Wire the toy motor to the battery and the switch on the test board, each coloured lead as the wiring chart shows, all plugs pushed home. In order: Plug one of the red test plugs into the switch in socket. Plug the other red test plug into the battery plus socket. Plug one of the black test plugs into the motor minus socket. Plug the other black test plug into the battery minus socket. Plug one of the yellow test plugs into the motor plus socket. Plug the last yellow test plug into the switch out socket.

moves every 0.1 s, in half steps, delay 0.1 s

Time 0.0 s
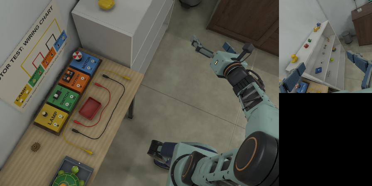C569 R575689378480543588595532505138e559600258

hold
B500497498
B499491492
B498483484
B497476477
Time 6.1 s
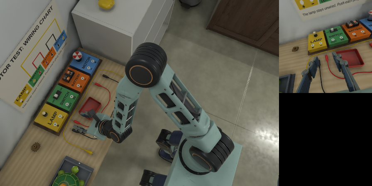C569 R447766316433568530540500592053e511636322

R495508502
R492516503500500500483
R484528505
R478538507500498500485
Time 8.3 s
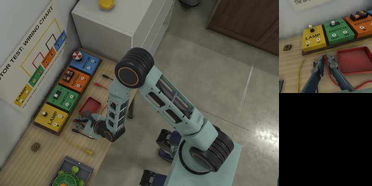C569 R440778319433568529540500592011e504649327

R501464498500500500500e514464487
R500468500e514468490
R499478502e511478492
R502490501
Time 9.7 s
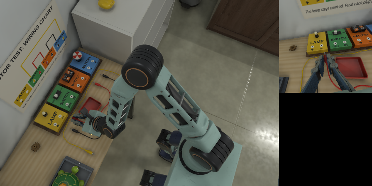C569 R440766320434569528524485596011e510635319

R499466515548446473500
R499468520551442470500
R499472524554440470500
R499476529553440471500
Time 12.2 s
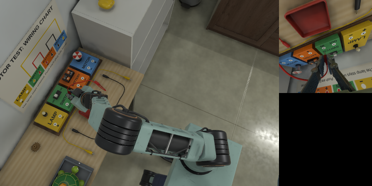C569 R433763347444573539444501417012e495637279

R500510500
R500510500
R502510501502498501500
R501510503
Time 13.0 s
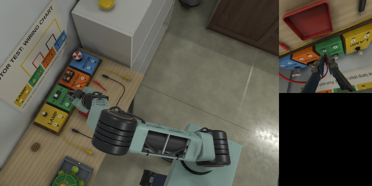C569 R434767347443573539445501417012e492641279

R500508500
R500510500
R500512500
R500514500e491514495
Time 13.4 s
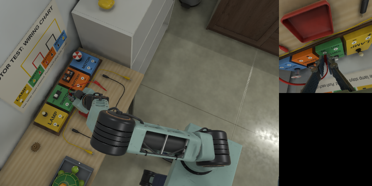C569 R433769347443572539445501417012e491643279

R500514500e492514494
R500514500e493512496
R500518500
R500520500
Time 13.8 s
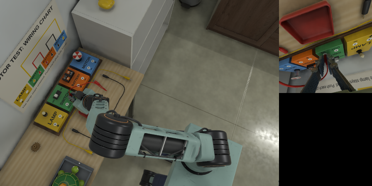C569 R433771347442572539445501417012e489645278

R500522500
R500518500
hold
R500512500498500495500
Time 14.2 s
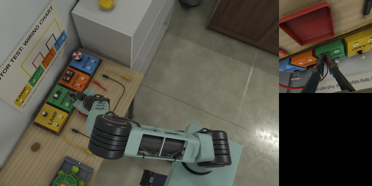C569 R433772347442571539445501417012e489646278

R502508501
R502502501
R502500501
R502498501
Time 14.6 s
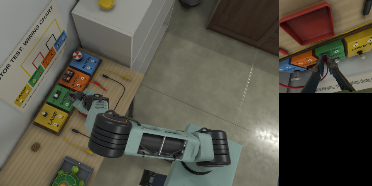C569 R433771347443573539445501416012e489645279

R502496501
hold
hold
R500500500
hold
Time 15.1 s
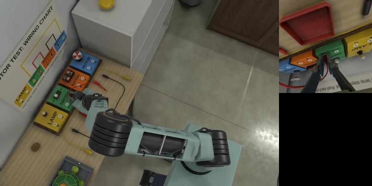C569 R433771347444573538445501416012e490645279

hold
hold
R500500500500500500515
R500500500500500500513
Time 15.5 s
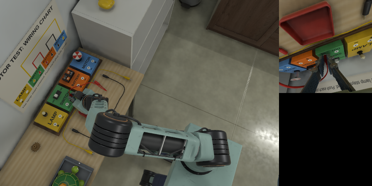C569 R433771347444573539445502417012e490645279

hold
hold
R501496498
R504490497
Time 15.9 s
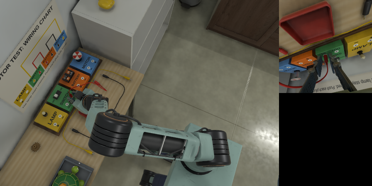C569 R433771347444573539445502417025e490644279

R509480496
R513468493503498499500
R517458493506492497500
R520454492514484490500
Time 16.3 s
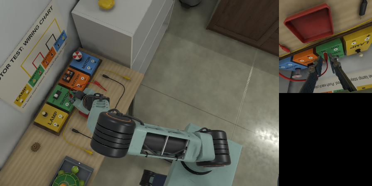C569 R436766346443573539446503416025e493639277

R522456496523472482500
R523460503534458475500
R526468511543450470500
R527476514548444469500
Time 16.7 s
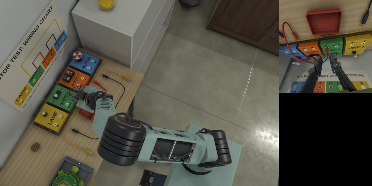C569 R441757346444573540471527408025e497633270

R525482517548442469500e489522452
R527488521549444467500e482534452
R531492523549444467500e478542455
R534496527549442467500e472554458
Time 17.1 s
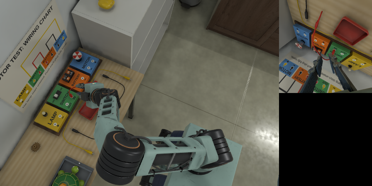C569 R447753350444572542519560422025e494639261

R533500528549442467500e469566464
R533504528549442467500e466576466
R531508527549442467500
R532514530549442467500
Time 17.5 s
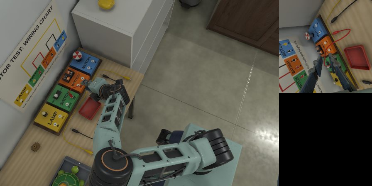C569 R454753356443571542562571466025e487655254

R530518529549442467500
R528520528549442467500e471614491
R527526526549442467500
R524530524548442469500
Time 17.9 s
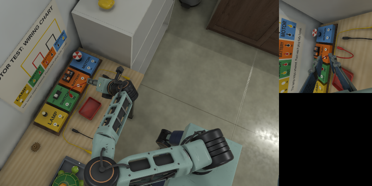C569 R460757362442569543581554522025e481678253

R519534524548442469500
R516538522548444469500e502626505
R512540515544450471500
R508540511534458477500
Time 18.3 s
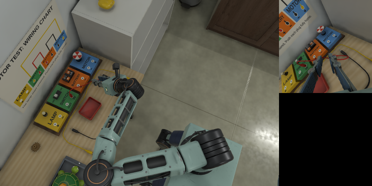C569 R464765367441569542570519568025e481704255

R504534509524470485500e505546512
R503526508514484491500e499510511
R501516503506494497500e498496508
hold
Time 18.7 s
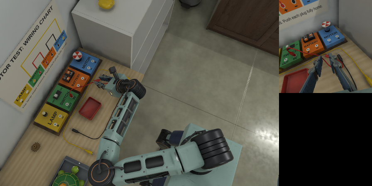C569 R465771369440568541557500582025e482710257

R500502500500500500500
hold
hold
R501492503500494500500
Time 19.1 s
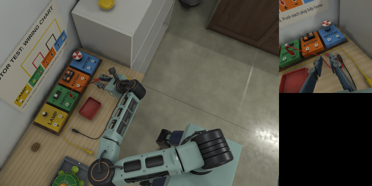C569 R465772369439568541556500583025e482710257

R504482505500486500500
R505476512499472497500
R503474520499460497500e487494599
R503484529497448496500e485466637
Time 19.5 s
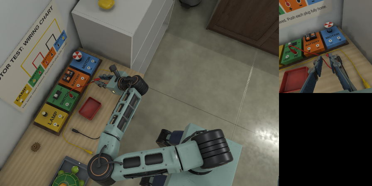C569 R466768370435569532544499590025e480710269

R502496535499440497500e495452657
R499512531498444499500e507458641
R499522524498454499500e516472612
R497524514498472499500e514486568
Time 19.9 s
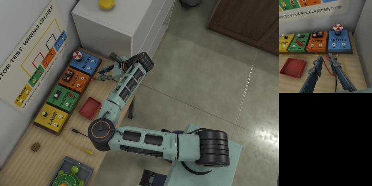C569 R466768377428570503505500600025e480702298

R499520506500486500500e508490536
R499510502
R500502500500498500500
hold
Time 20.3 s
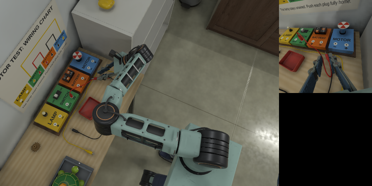C569 R465772378428569496495500600025e482701303

hold
R497506501501504503500
R494510503499508506500
R487518502497514510500
